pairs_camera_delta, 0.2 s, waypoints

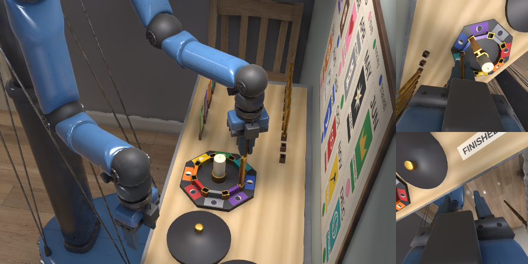R -127 228 1027, 1 72 69, -50 60 -62, 54. L 125 43 1203, 1 72 69, -98 15 -14, 10. Base. Camera 989, 0 -72 -69

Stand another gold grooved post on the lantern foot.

R: position x=+0 y=+0 z=+0 | L: position x=+0 y=+2 z=+1 grip=-10 | base forward=+0 left=+0 turn_left=+0.0
